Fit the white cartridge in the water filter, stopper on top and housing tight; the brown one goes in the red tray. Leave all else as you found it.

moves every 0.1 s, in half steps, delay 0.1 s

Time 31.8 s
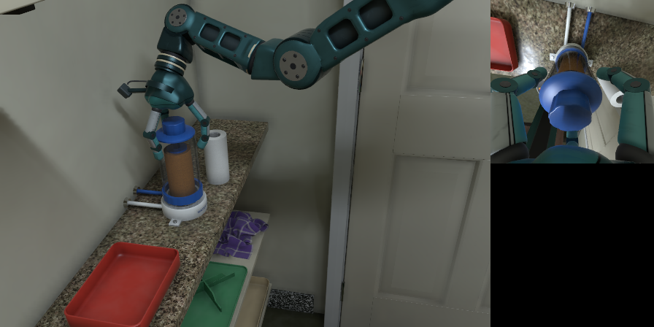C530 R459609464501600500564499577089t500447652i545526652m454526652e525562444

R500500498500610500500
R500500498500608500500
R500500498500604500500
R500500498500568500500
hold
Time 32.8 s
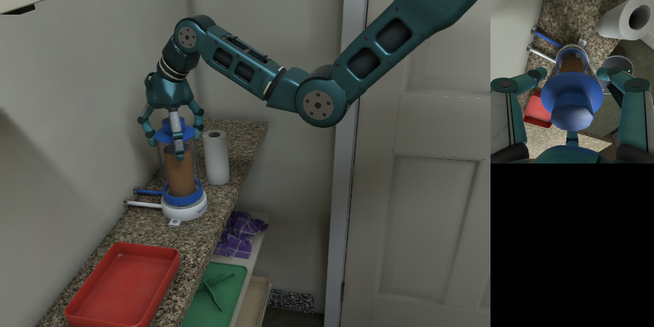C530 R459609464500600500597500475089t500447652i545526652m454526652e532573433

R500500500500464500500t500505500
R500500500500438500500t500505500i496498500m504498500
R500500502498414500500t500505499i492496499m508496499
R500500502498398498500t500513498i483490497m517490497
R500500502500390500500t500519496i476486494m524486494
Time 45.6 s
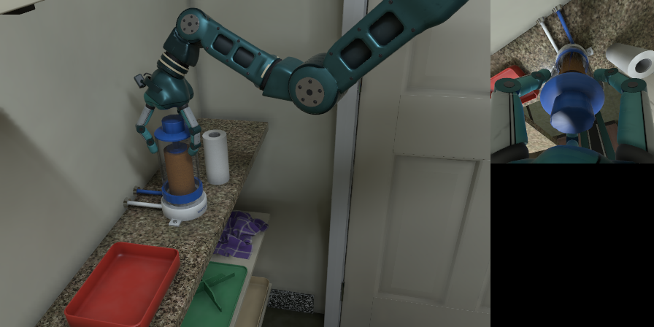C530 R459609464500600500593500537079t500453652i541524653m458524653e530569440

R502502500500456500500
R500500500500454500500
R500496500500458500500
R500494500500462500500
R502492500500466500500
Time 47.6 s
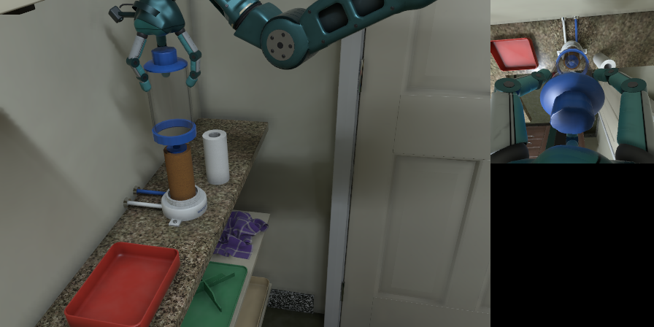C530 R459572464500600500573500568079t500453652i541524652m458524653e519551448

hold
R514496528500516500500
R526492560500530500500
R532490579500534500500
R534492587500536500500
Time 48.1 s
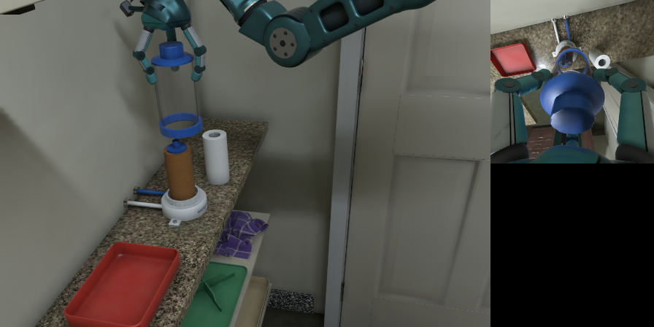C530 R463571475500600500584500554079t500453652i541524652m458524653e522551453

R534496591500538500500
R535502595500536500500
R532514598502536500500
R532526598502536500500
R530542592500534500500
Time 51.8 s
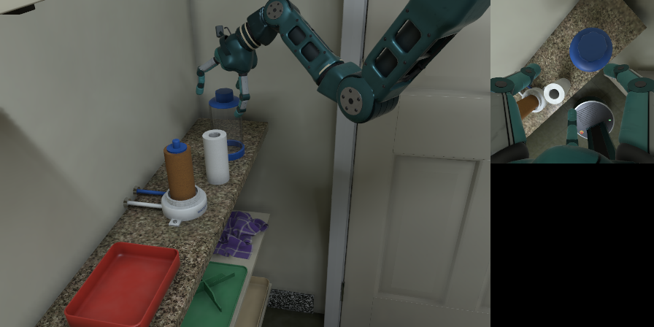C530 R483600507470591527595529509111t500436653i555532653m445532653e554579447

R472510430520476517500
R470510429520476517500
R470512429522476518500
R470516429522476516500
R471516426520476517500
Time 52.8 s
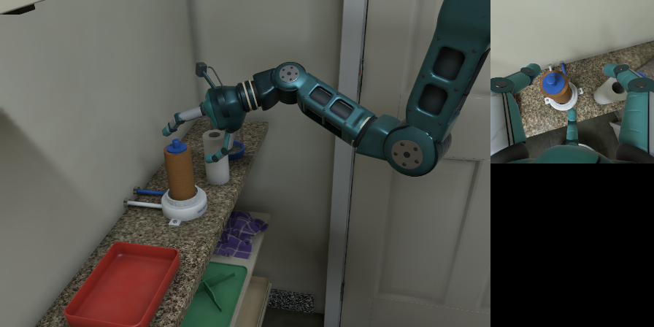C530 R466607466429562534566541563111t500436653i555532653m445532653e571591419

R489508463509488506500
R495504485
hold
hold
Rt500503500i498499500
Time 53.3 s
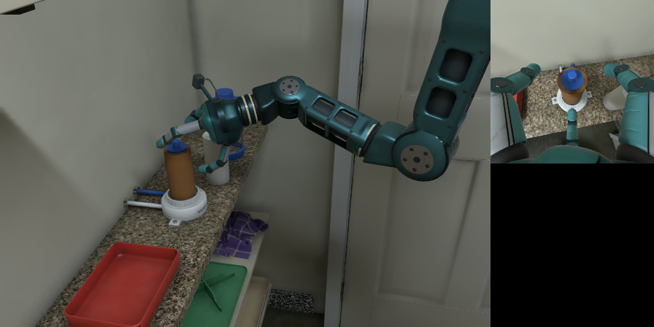C530 R465608461425558533561540568111t500436653i555532653m445532653e572592417

Rt500525500i483490500
Rt500522501i485492501
Rt500520501i487492501
Rt500517500i489494501
Rt500517499i489494500
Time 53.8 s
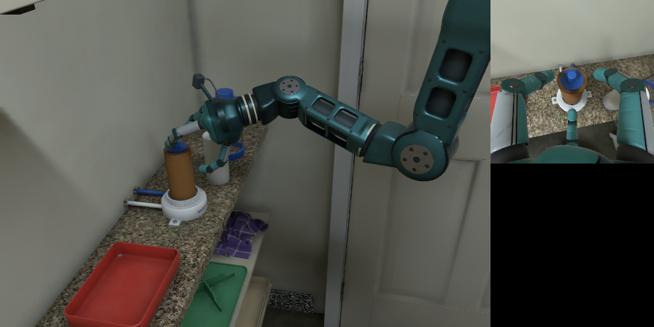C530 R465608461426558532561540568084t500460654i540523654m445532653e572592417

Rt500514499i489494500
Ri489493499
Ri489494499
Ri490494499
Ri493496499
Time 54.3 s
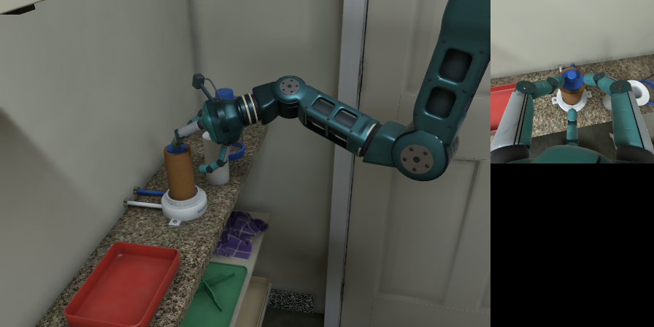C530 R465608461426558532561540568059t500476653i523513653m445532653e572592417

hold
hold
R495504503
R487508507
R483508507
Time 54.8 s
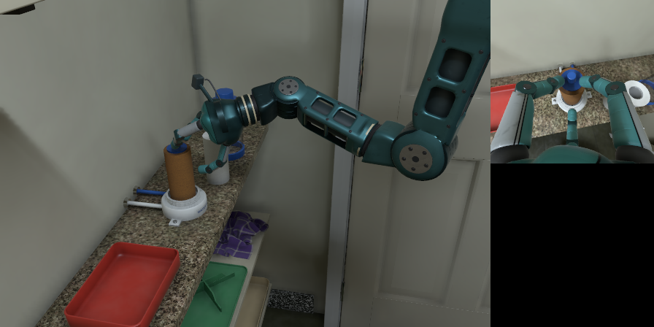C530 R464609462426558532561540568056t500476653i519511653m445532653e572592418

R485508507
R493506504
hold
hold
R500500500t500503501i498499501
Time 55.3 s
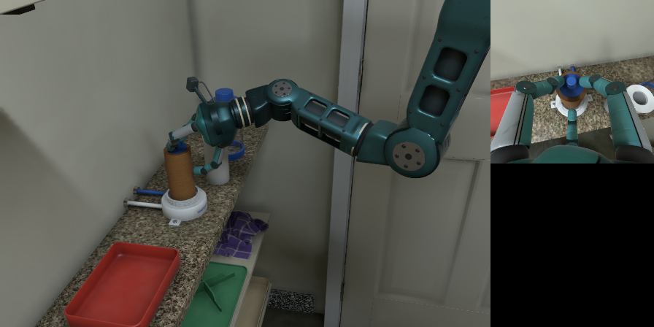C530 R461610463426558532561540568056t500476653i519511653m445532653e569591419

hold
hold
Rt500505499i498499500
Rt500505499
Ri498499500
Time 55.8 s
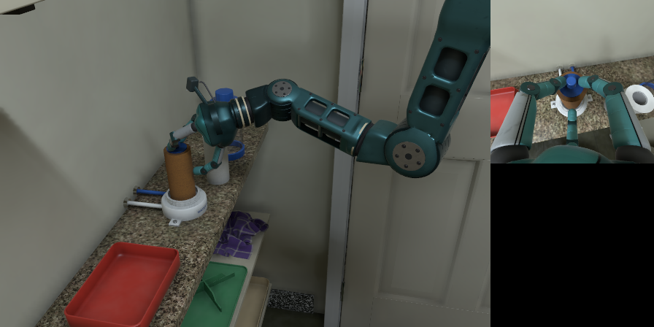C530 R461610463425558533561540568052t500482653i518510654m445532653e569591419

Rt500503499
Rt500504498
Rt500505498
hold
hold
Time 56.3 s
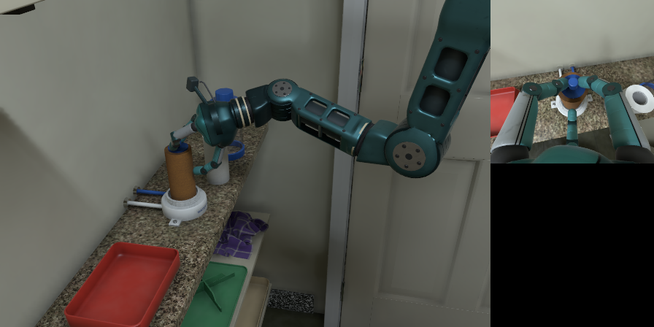C530 R461610463425558532561541568049t500485652i517510654m445532653e569591419

Rt500502500
R500488502
R503462504
R522456516500504502500t500498500
R554480536500508502500t500497500
R576504552500510500500
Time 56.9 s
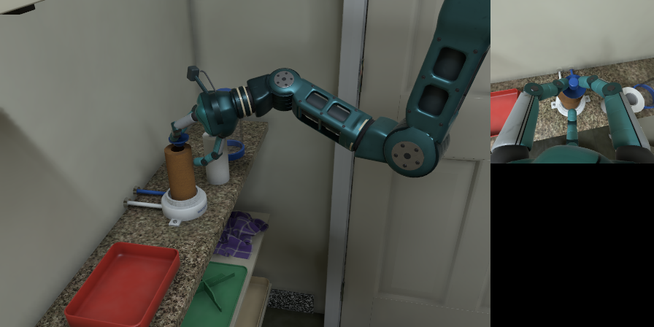C530 R465604465426558534562541567050t500484653i517510654m445532653e572592419

R577518560500512500500
R569524562500512500500t500501500
R556526558500514500500
R545524552500514500500
R537518542500510500500t500501500
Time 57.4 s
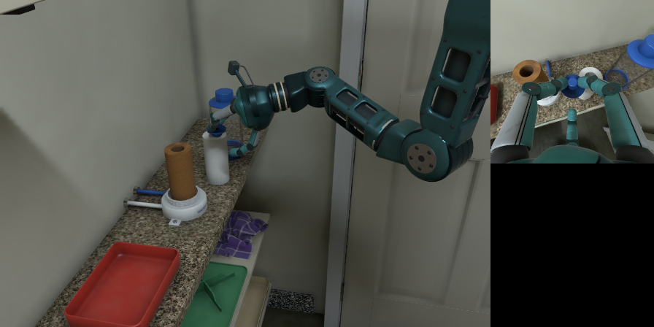C530 R484609481430558542569541559050t500483653i517510654m445532653e577592417

R526512528500508500500t500502500i499499500
R513506512t500503499
hold
Ri498499500
Rt500500499
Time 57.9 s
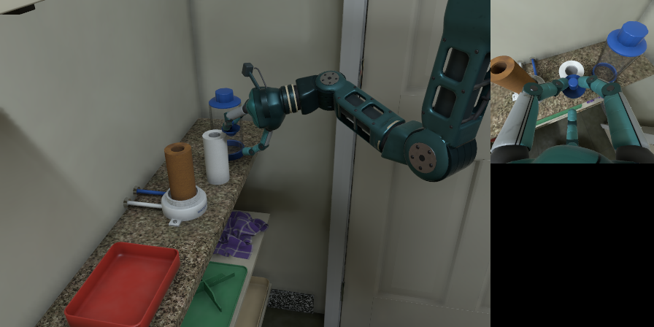C530 R488611487432558545572541556049t500485652i517510654m445532653e578592416

Rt500499500
R496500503t500498500
R482500510t500498501
R467500519
R460504522
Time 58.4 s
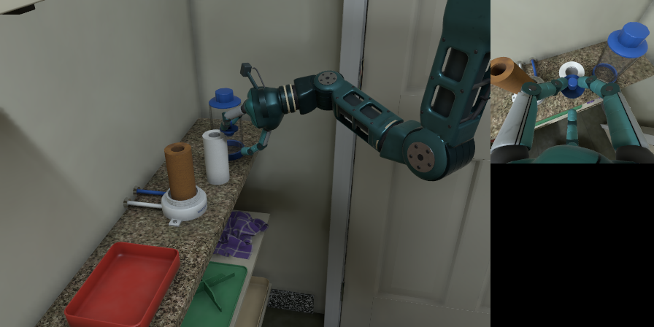C530 R486611488432558545572541556050t500482653i516509655m445532653e575592419

R462506522t500503499
R471508516t500505499
R482512510t500505499
R493516504t500504499i498499500
R498516500
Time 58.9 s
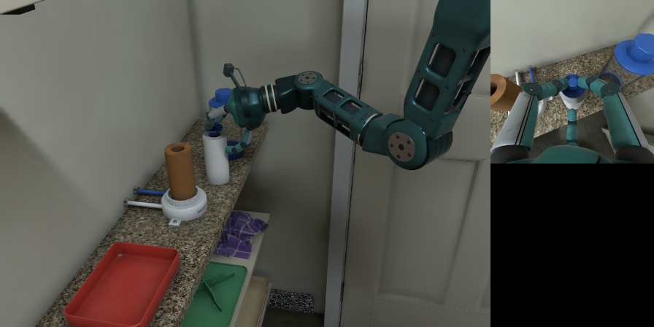C530 R478614492432558545572541556048t500485653i516510655m445532653e571591425

R500516500t500501499
R500516500t500499499
R500510500t500498500
R500504500
hold
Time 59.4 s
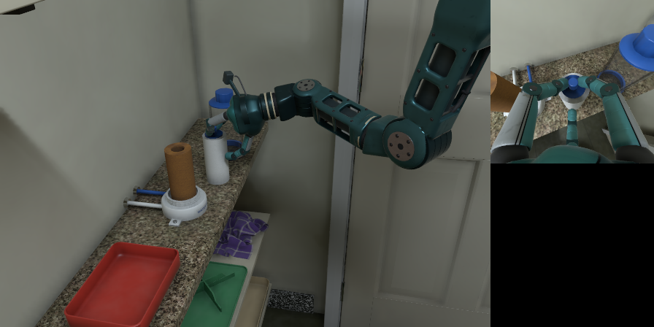C530 R478617493432557545572541556049t500484652i516509655m445532653e571591425

hold
Rt500501500
Rt500498500i502501500m502499500
Rt500496501i505503502
hold
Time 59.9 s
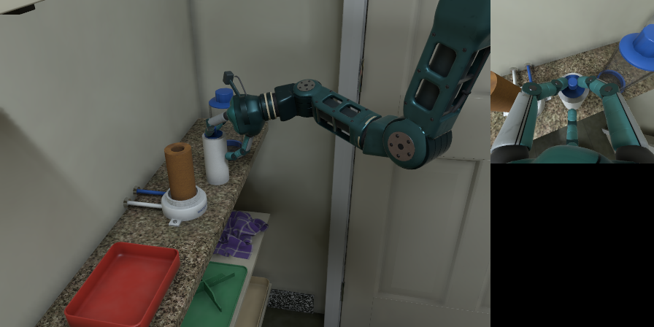C530 R478617492432558545572541556050t500483653i517510655m446531653e571591425

Rt500496501i505503502
Rt500496500i505503501
Rt500496501i502501500
Rt500495501i502501500
Rt500495501i502501500
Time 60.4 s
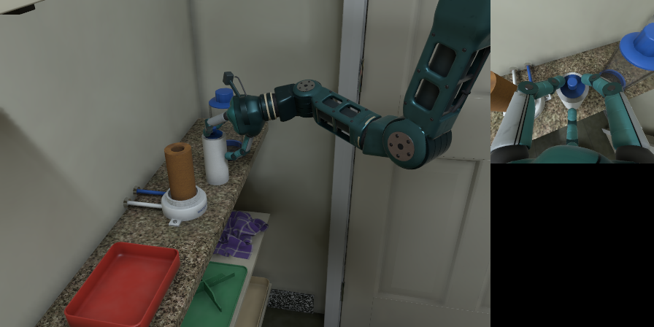C530 R478618492432558545572541556058t500476654i523513657m447531653e571591425

Ri502501500
Rt500496501i502501500
Rt500496500i502501499
Rt500496500
Rt500496500i502501500
R505488493502498500500t500486500i506503499
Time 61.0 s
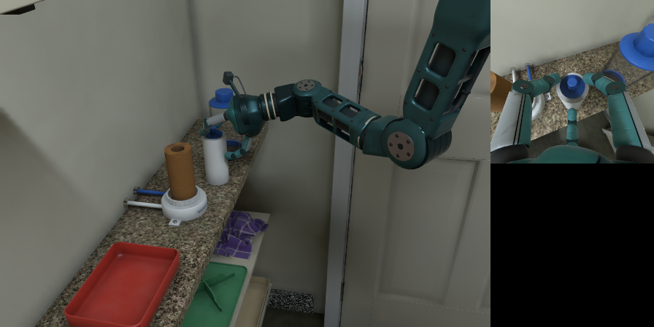C530 R478617492432558545572541556066t500468655i526515657m447531653e571591425

R511464484502496500500t500486500
R507460462500492502500t500486500i506503499
R490480431500486502500t500486499i507504499
R476494411502482502500t500486498i508504499
R473496405502484502500t500487498i508505499
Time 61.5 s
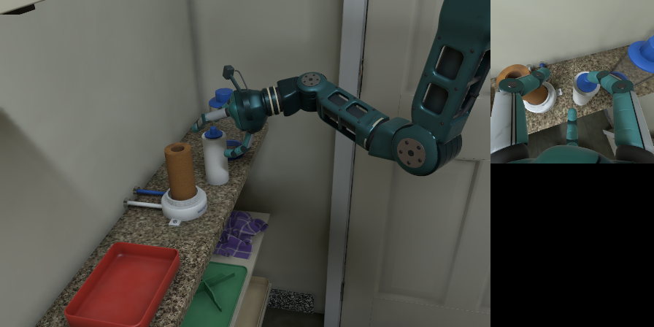C530 R476611478427556539566541563087t500446654i535520655m447531653e574592419

R474502409500488502500i509505499
R476520419498490500500i509505499
R471532445498492498500i509505499
R461534477i509505499
R459528500i509505499
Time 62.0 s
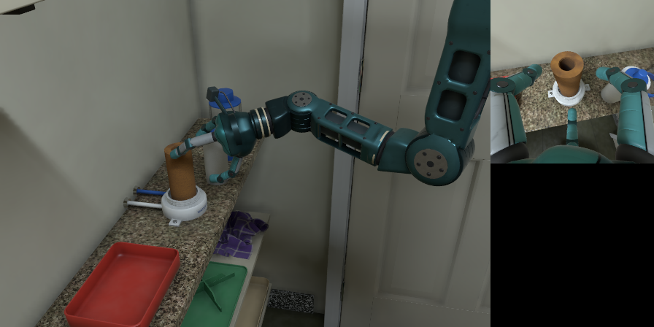C530 R468616461425557533561541568102t500438653i547527654m447531653e575592415

R465524511i506503499
R478516511
R491504504
hold
hold
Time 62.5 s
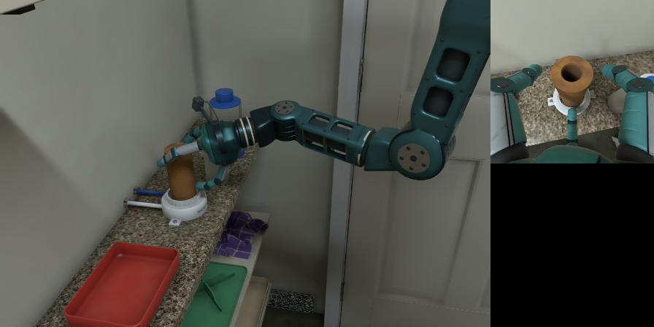C530 R463620462425557533561541568106t500438653i553531653m447531653e571592418

hold
Rt500521500i487492500
hold
Rt500519500i487492500
R500500500t500508499i488493499
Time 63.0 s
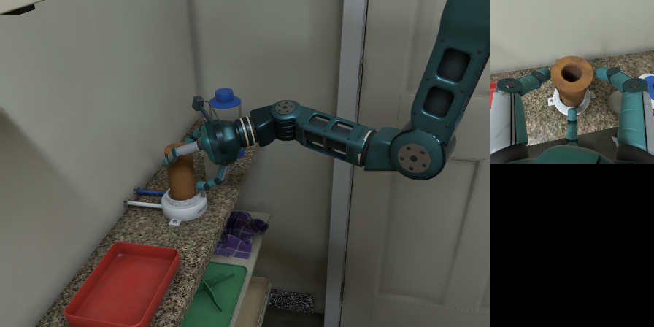C530 R463620462425557533561541568084t500458653i541524653m447531653e571592418

Ri491495499
Rt500505498
Rt500507498i494497500
Rt500508498i491495499
Ri490494499
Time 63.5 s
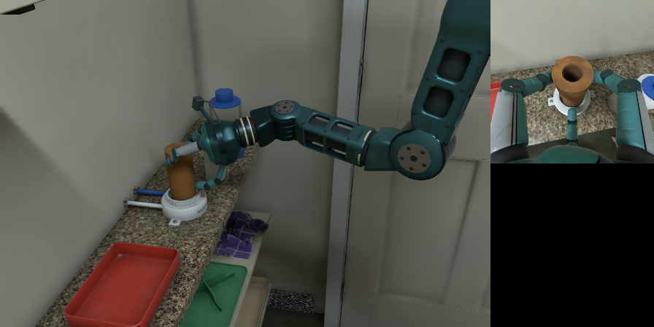C530 R463620462424557533561541568077t500462652i535520653m447531653e571592418

Rt500507499i488493498
Ri487493497
Rt500507500
R500496500
R500472500
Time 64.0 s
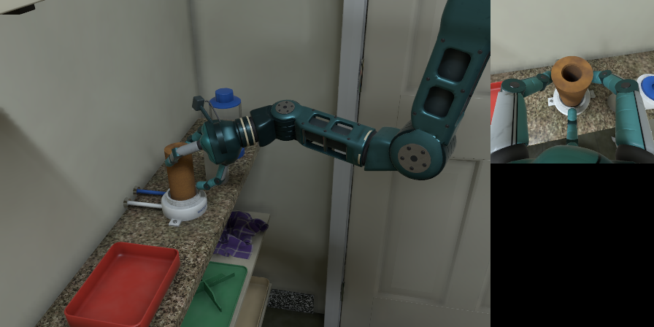C530 R463619462425557533561541568077t500460653i533519653m447531653e571592418

R497448495500498500500
R488448462500490500500
R481464424500482500500
R474486401500480500500
R471502394500482500500
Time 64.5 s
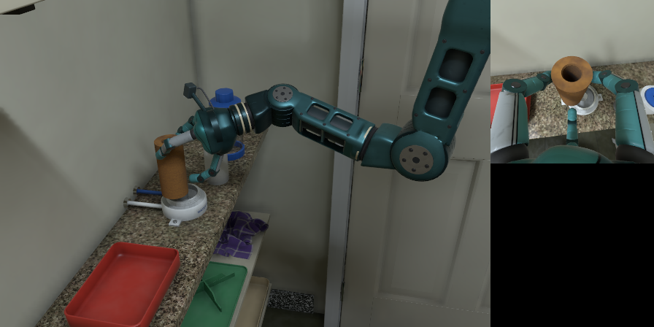C530 R459610448422557524553541574077t500460653i533519653m447531653e571592416

R471508394500482500500
R473508395500480500500
R474506397500478500500
R472504398498476500500
R472504401498474500500
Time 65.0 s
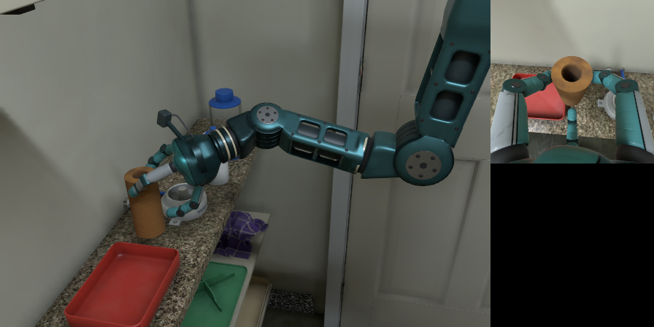C530 R451612419419558509538541583077t500460653i533519653m447531653e568591414

R476508409500474500500
R479510423500476502500
R484510438498480502500
R491506467498488500500
R498502490
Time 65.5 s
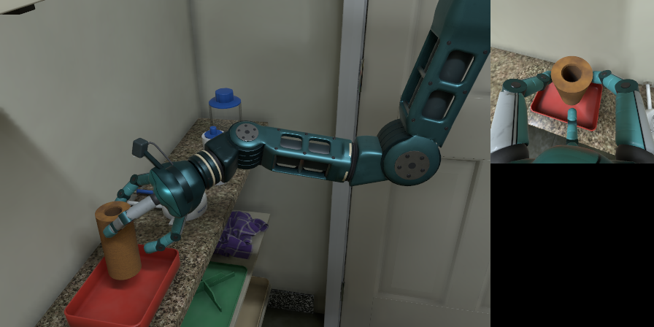C530 R445614399418557494522541589077t500460653i533519653m447531653e562590413

R502500502500498500500
hold
hold
R498522500
R498544498
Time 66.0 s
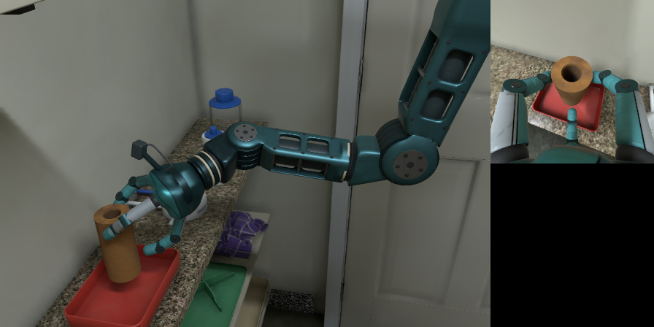C530 R445616400418557493521541589077t500460653i533519653m447531653e562590413

R500548498
R500538498
R500526500
R500518500
hold
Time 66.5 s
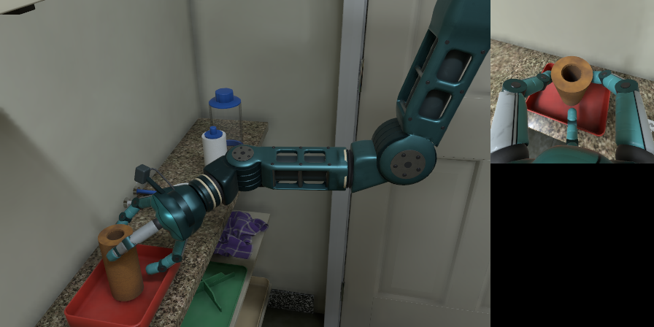C530 R445626399418557493521541589077t500460653i533519653m447531653e561590413

R500502500
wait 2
Rt500480500i513508501
hold
Rt500480500i513508501
Rt500482498i513507500
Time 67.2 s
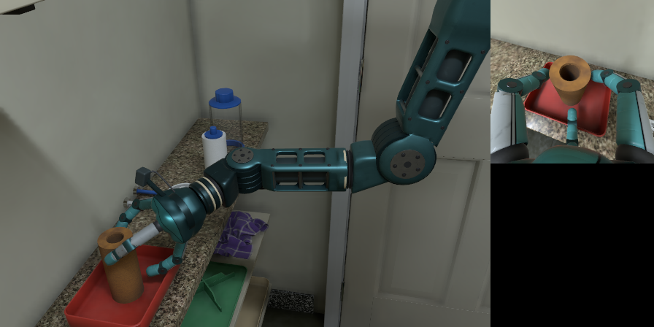C530 R445626399418557493521541589095t500444654i543525654m447531653e561590413

Rt500493498i510506498
Rt500500499i507504498
Rt500505500
hold
Rt500502500
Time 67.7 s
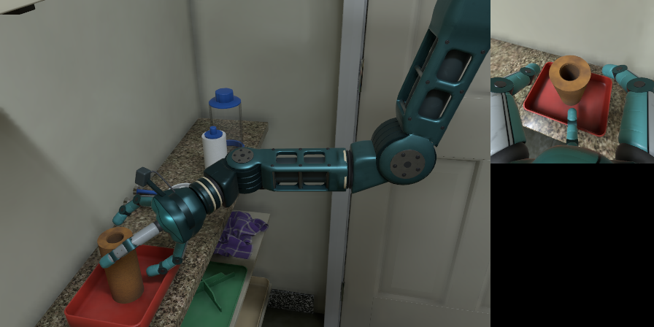C530 R445626399418557493521541589107t500438652i554531653m447531653e561590413

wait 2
R510476510500512500500
R523454524500522500500
R538454546500528502500
R544466567500530502500
R547482581500526502500
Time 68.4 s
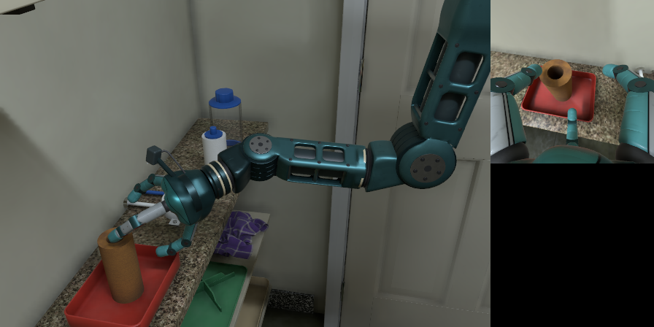C530 R451618407418557507535541584107t500438652i554531653m447531653e569592412

R546496587500524502500
R544504587500522500500
R542506588500522500500
R542508588500522500500
R544508587502520500500
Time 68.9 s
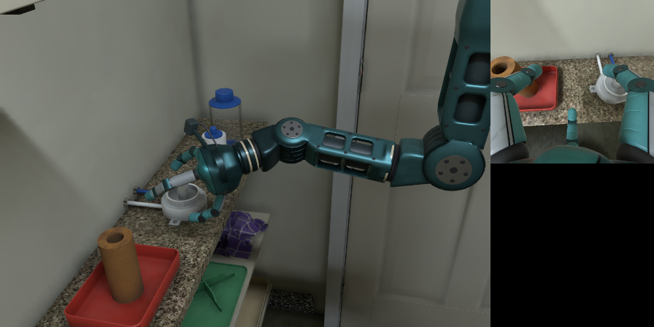C530 R463617431421556524552542574107t500438652i554531653m447531653e581592411

R544508589502518500500
R544508589500520500500
R544506587500520498500
R542504588500518498500
R544502587500518498500
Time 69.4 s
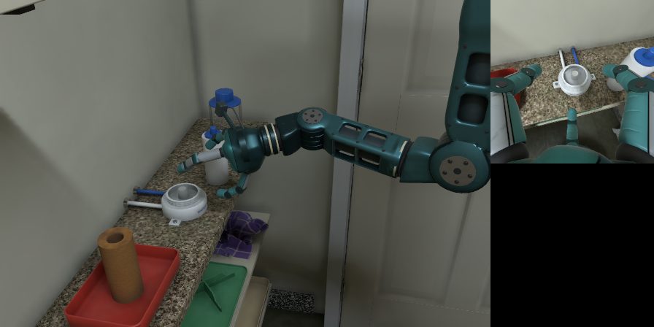C530 R477619458427557538566542563107t500438652i554531653m447531653e584592409

R544500587502520498500
R541498582502518498500
R537500574500516498500
R533500563500514498500
R526498550500510500500
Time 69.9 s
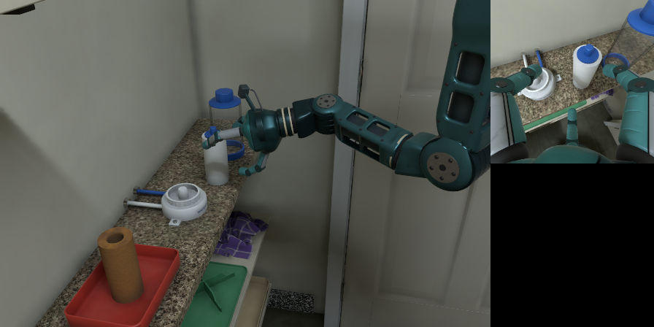C530 R488619480435558549575541552107t500438652i554531653m447531653e582592411

R514498528500506500500
R504500509
hold
hold
R482512510
R464524523
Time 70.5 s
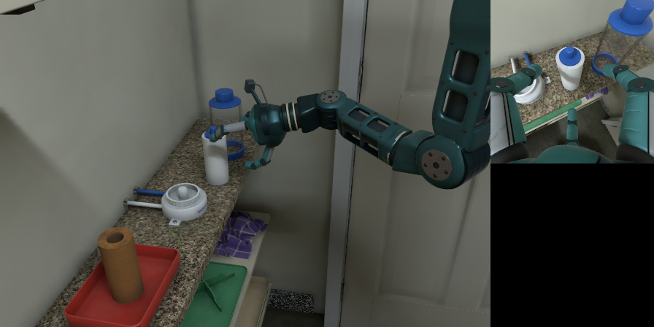C530 R490619484436558551576541550107t500438652i554531653m447531653e581592411

R459528529
R462528526
R469524520
R478518514
R489510506
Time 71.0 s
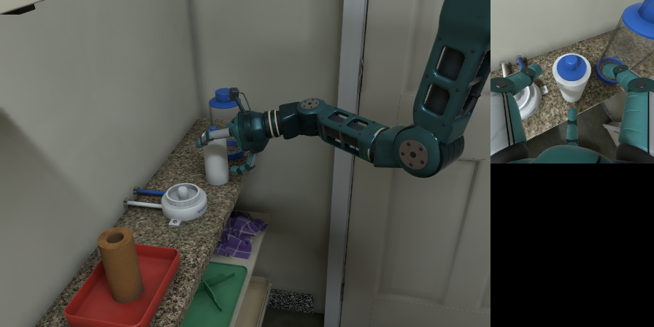C530 R480626490436558551577541550107t500438652i554531653m447531653e574592420

R496502503
hold
hold
Rt500512500i491495500
Rt500520500i487492500
Rt500519500i487492500
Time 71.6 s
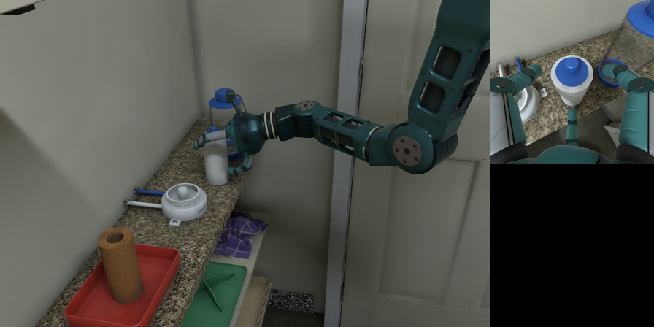C530 R479627491436558551576541550105t500440653i552530653m447531653e572591422

Rt500513500i489493500
Ri490494500
Rt500504500i492495500
Ri493496500
Rt500505499i490494499
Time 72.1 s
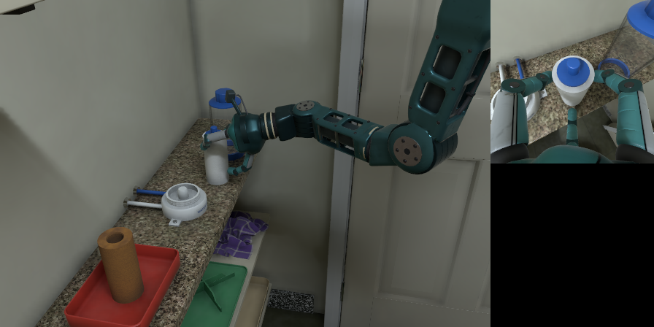C530 R479627491436558551576541550079t500460653i536521653m447531653e572591422

Rt500506498i489494498
Rt500508498i488493498
Rt500509497i487493496
Rt500510497
R500496498t500511497
R497476495500498500500
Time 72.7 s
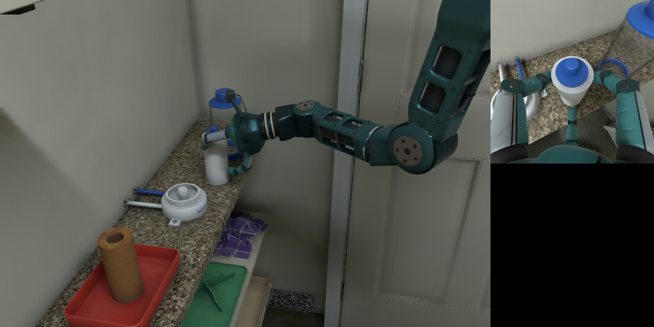C530 R479627491436558551577541550077t500460652i534520653m447531653e572591421

R489454488500494500500
R475446466500490500500
R460448441500490500500
R453452426500490500500
R453454426500488500500
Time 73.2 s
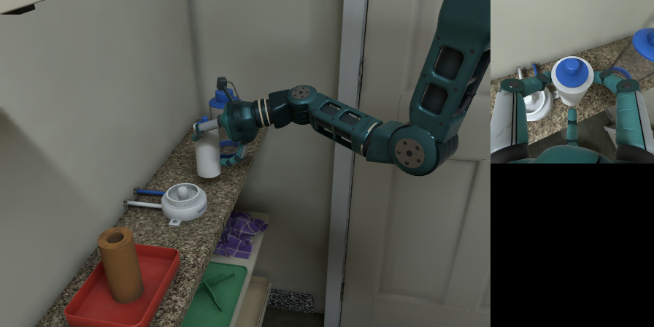C530 R474617484434558547574540554077t500460652i534520653m447531653e572591420

R459466429500488502500
R467480435500490502500
R479500445498492500500
R487512456498492500500
R493512475
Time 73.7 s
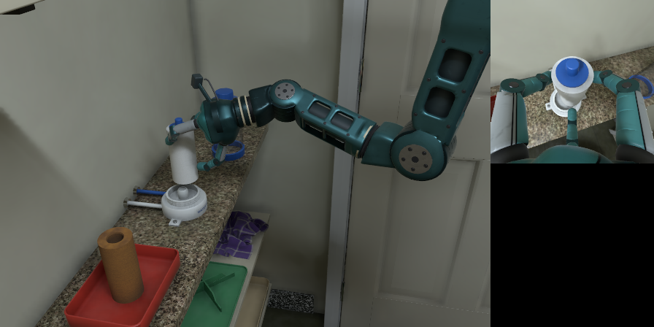C530 R463610464429558540568541561077t500460652i534520653m447531653e572592417

hold
hold
hold
hold
R498508502
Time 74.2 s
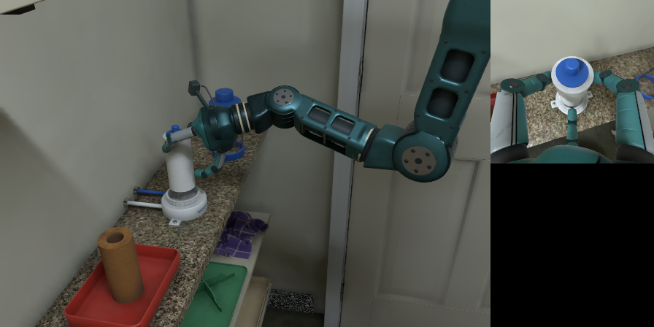C530 R463611462428558539567541562077t500460652i534520653m447531653e572592417

R496516503
R498524502
R500530502
R500530500
R500522500
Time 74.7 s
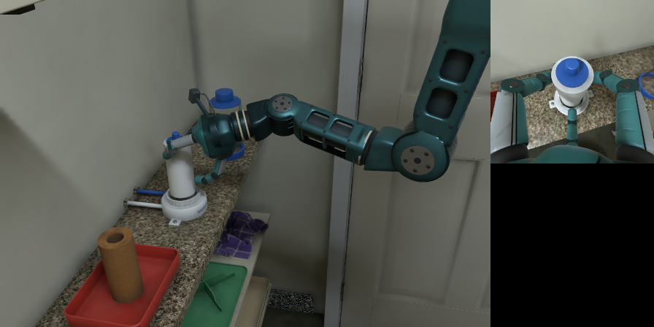C530 R462617463428558539567541562077t500460652i534520653m447531653e572592417

R500510500
hold
hold
Rt500480501i513508501
hold
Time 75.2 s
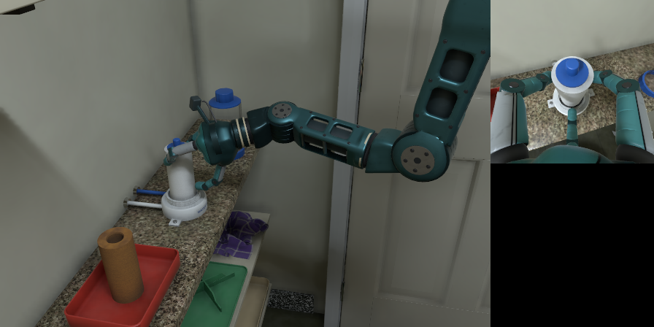C530 R462620463428558539567541562079t500458652i535520653m447531653e572592417

Rt500480500i513508501
R500502500t500485498i513508500
Rt500494499i509505499
Rt500499500
Rt500503501i502501499
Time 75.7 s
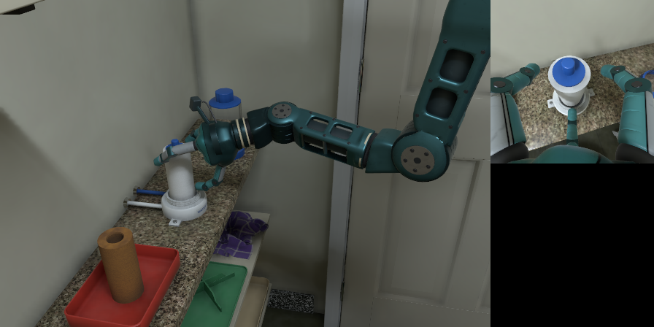C530 R462620463428558539567541562108t500436652i553531653m447531653e572592417

hold
hold
Rt500501500
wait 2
R503476504492508491500
R506452509483518485500
R510444520478522482500
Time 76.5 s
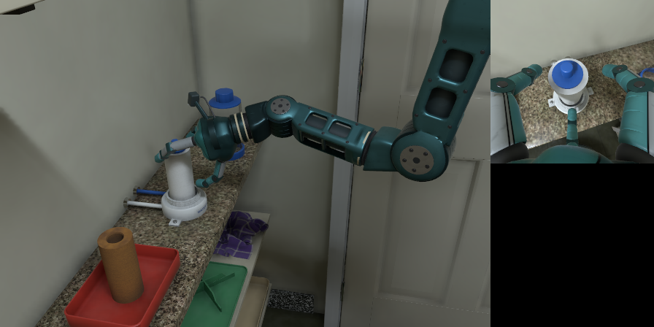C530 R463615464434564539573541555107t500439653i553531653m447531653e570591417

R513448534476524480500
R514454550476524480500
R516462562476524480500
R518468572476524482500
R520472580476524482500
